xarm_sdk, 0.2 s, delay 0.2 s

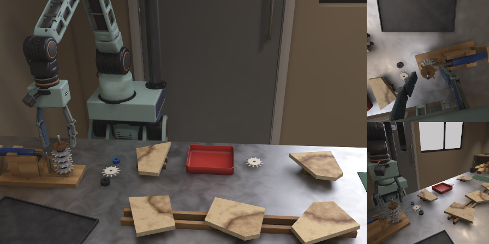R 478 -43 138, 0 0 -100, 5 -100 0, 70. Camera 1420 468 743, -87 -13 -48, -14 99 -2
arm.set_servo_cartesian([477.7, -43.5, 138.4, -180.0, -0.3, 3.1])
arm.set_gripper_position(431)

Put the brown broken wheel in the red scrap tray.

arm.set_servo_cartesian([477.5, -43.8, 137.5, -180.0, -0.3, 3.0])
arm.set_gripper_position(394)
